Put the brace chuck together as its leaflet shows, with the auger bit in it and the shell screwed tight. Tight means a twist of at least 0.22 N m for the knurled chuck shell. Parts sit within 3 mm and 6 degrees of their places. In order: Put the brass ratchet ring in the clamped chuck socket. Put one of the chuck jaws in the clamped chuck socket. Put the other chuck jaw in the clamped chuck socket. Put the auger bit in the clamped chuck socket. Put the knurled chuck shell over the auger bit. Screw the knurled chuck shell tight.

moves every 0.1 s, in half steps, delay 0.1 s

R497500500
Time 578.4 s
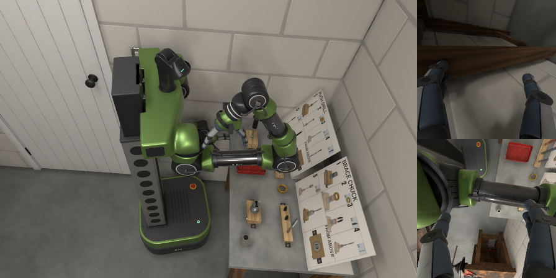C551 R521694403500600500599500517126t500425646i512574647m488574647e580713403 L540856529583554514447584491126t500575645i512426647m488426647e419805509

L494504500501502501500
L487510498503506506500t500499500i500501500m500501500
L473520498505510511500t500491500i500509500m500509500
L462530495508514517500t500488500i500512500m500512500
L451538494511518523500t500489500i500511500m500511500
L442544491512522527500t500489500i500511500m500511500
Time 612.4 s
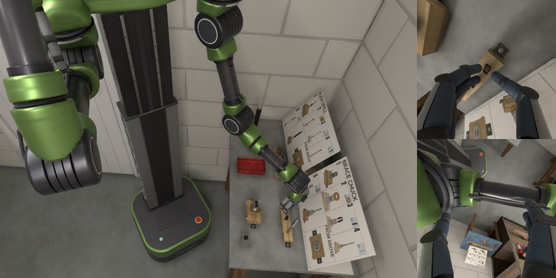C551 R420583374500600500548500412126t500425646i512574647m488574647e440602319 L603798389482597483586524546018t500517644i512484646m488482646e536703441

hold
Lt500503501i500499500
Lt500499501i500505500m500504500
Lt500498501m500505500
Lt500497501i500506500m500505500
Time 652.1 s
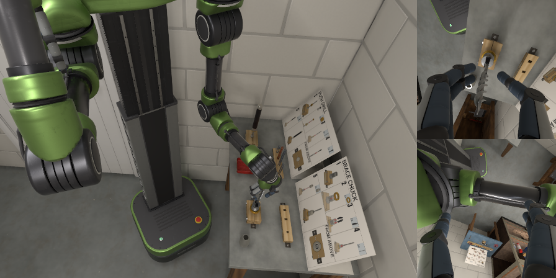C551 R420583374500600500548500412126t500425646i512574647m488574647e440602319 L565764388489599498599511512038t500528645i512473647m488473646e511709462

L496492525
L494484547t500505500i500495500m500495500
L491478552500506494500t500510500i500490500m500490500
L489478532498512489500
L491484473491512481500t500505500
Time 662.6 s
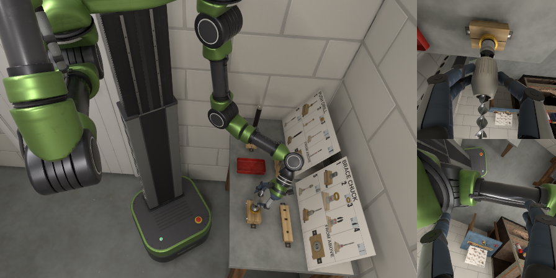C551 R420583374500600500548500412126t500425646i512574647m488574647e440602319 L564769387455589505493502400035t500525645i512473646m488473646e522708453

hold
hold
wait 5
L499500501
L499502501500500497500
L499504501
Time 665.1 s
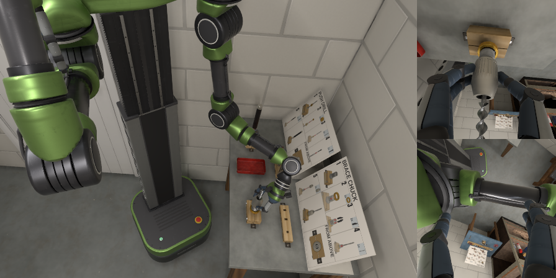C551 R420583374500600500548500412126t500425646i512574647m488574647e440602319 L564777387456590505493502400035t500525645i512473646m488473646e523708453

L499510501
L499510501
L499512501
L499512501
L500512503
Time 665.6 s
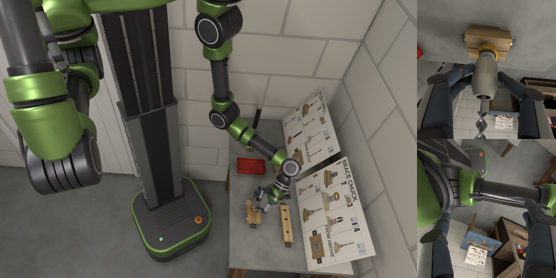C551 R420583374500600500548500412126t500425646i512574647m488574647e440602319 L564780387456590505493502400035t500525645i512473646m488473646e523707452

L500510503
L500512503
L499512501
L500510500
hold
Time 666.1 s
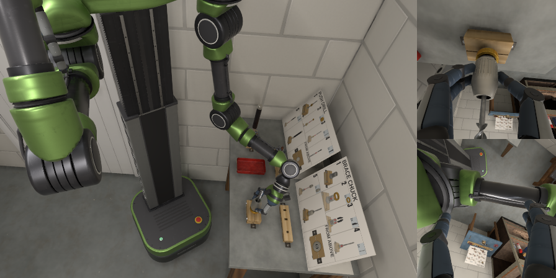C551 R420583374500600500548500412126t500425646i512574647m488574647e440602319 L564782387456590505493502400035t500526645i512473646m488473646e524707452

hold
hold
hold
hold
L499502501500522500500
L497502500500546500500
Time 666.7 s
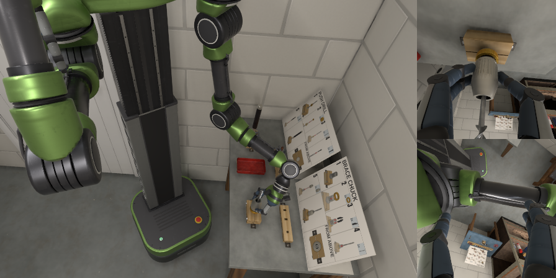C551 R420583374500600500548500412126t500425646i512574647m488574647e440602319 L564783387456590505493502400035t500526645i512473646m488473646e524707452

L497504497500578500500
L494504497500600500500
L493504496500612500500
L492504497500618500500
L490504498500620500500
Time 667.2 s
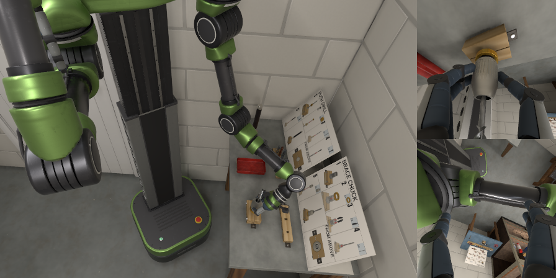C551 R420583374500600500548500412126t500425646i512574647m488574647e440602319 L564783386464590525446502416035t500526645i512473646m488473646e533704442

L492504500500618500500t500482494i500517495m500517495
L493504501501606501500t500494499i500506499m500506499
L493504501501588501500t500501500i500499500m500499500
L494504503501558501500t500502500i500498500m500498500
Lt500503500i500497500m500497500
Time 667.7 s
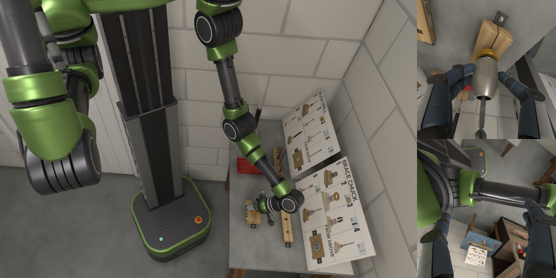C551 R420583374500600500548500412126t500425646i512574647m488574647e440602319 L563783386494590544402502481039t500528645i512472646m488471646e536699429

Lt500503500i500496500m500496500
L500498503500504500500t500507500i500494500m500493500
Lm500496500
hold
L499498501504488493500
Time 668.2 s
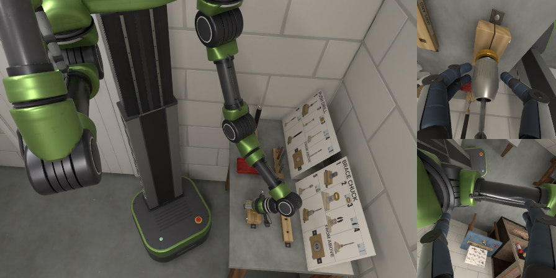C551 R420583374500600500548500412126t500425646i512574647m488574647e440602319 L563784386497590544401502489052t500535645i512466646m488465646e535699428

L500500500509464480500
L500502500519436465500
L501502499531414454500
L501502499537398457500
L504502499532392470500
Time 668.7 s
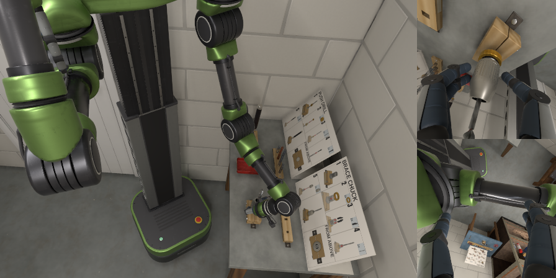C551 R420583374500600500548500412126t500425646i512574647m488574647e440602319 L564784386496584554412523458053t500535645i512465646m488465646e534700429

L507502502522388485500
L508500503511388495500
L510498507504386499500
L508498509500388500500
L505498511499388499500
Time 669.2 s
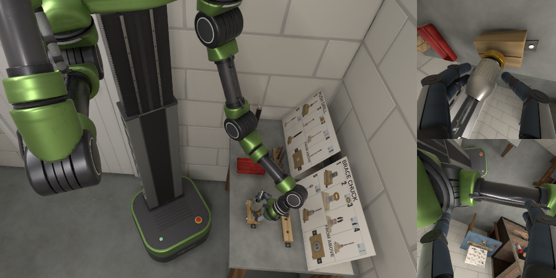C551 R420583374500600500548500412126t500425646i512574647m488574647e440602319 L564784386461578549468538413053t500535645i512465646m488465646e538700432

L504498510499388499500
L502498511500394500500t500496500i500505500m500505500
L501498510500404500500
L501498507500428500500t500496500i500505500
L500498503500456500500t500496500i500505500m500499500
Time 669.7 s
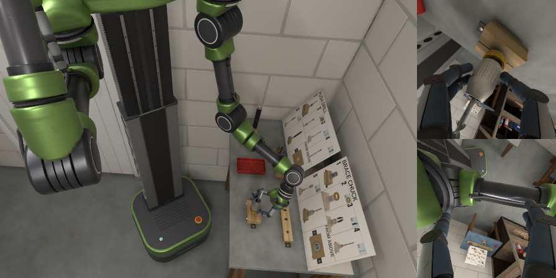C551 R420583374500600500548500412126t500425646i512574647m488574647e440602319 L565784387438578510535538414047t500533645i512469646m488468646e530706447

Lt500500501i500501500m500501500
Lt500491498i500507498m500509498
Lt500481494i500514496m500518496
Lt500474490i500519494m500523494
L499498501500504500500t500477492
L499498501500526500500t500476492i500519495m500524494
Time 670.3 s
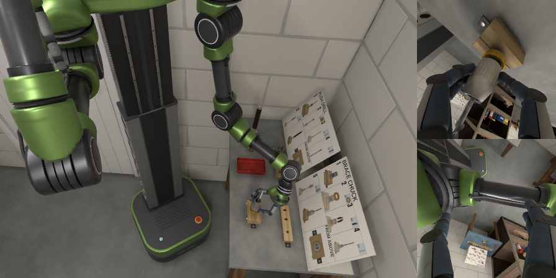C551 R420583374500600500548500412126t500425646i512574647m488574647e440602319 L565784387438578501546538420040t500528644i512473646m488469646e526707450

L499500499500556500500
L497500494500594500500
L495502491500620500500
L492502491501636501500
L490502493501642501500
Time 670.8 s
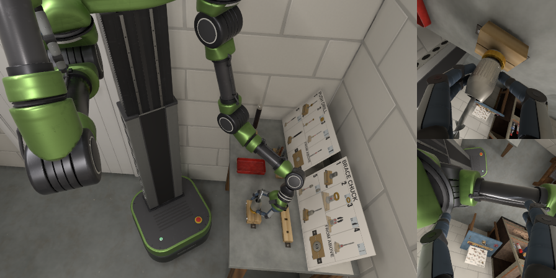C551 R420583374500600500548500412126t500425646i512574647m488574647e440602319 L564784386444579526510537408039t500528644i512474646m488469647e533704442

L487500495501646501500
L487500498500646500500
L487502501500646500500
L487502504501646499500
L487502507503646500500
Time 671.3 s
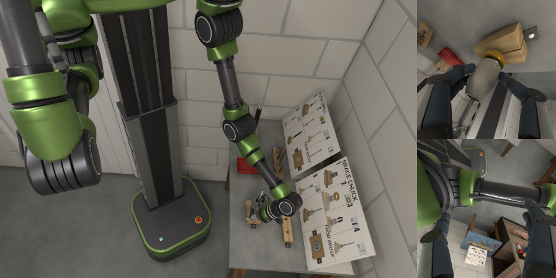C551 R420583374500600500548500412126t500425646i512574647m488574647e440602319 L563784386492579561428537442039t500528644i512474646m488469647e535699427

L488502508503646500500t500477493m500522494
L490502510503646500500
L493502513501646499500
L494502514501646499500
L497502514500646497500
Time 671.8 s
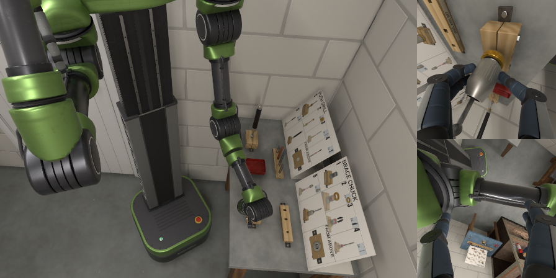C551 R420583374500600500548500412126t500425646i512574647m488574647e440602319 L562784387548579539413537531039t500528644i512474646m488469647e521704435

L500502514500646497500
L502502514500646497500
L505502514500646497500
L507502513500646497500
L508502512499648499500
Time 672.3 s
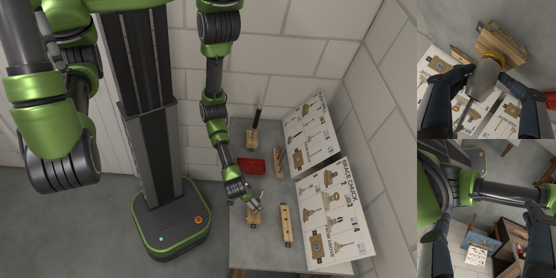C551 R420583374500600500548500412126t500425646i512574647m488574647e440602319 L562785388559579481479538590039t500528644i512474646m488470647e511709462

L510502510499646499500
L510502507499636499500
L510502505497624497500t500478493i500517495
L508502503497614497500
L507502502497606497500
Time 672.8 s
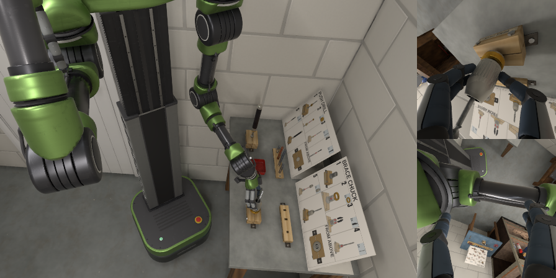C551 R420583374500600500548500412126t500425646i512574647m488574647e440602319 L563785388516579441563538568039t500528644i512474646m488470647e500707479

L508502500496602498500
L507502499496602498500
L509502497496604498500
L507502496496606498500t500480494i500516495m500519494
L507502496497602500500t500491498i500507498m500509498
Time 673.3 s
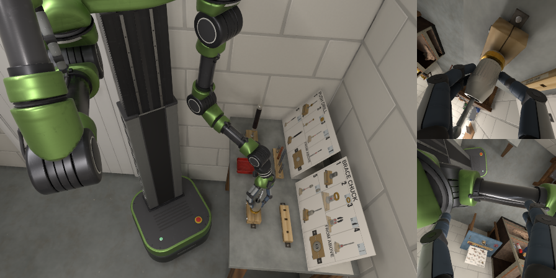C551 R420583374500600500548500412126t500425646i512574647m488574647e440602319 L564785388477579443591538515039t500528644i512474646m488470647e500708471

L504502496499596501500t500501500i500500501m500499500
L503502497499572501500t500502500i500499500m500499500
L501500499499544501500t500503500i500498500m500498500
Lt500503500i500497500m500497500
Lt500503500i500497500m500497500
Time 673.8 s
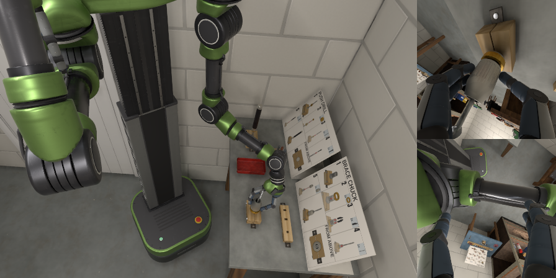C551 R420583374500600500548500412126t500425646i512574647m488574647e440602319 L565785388447579469581538455045t500531644i512471646m488467647e512709461

hold
Lt500502501i500496500m500499500
L499500501500492500500t500502501
L498500504500468500500t500502501i500497500
L497500506500442500500
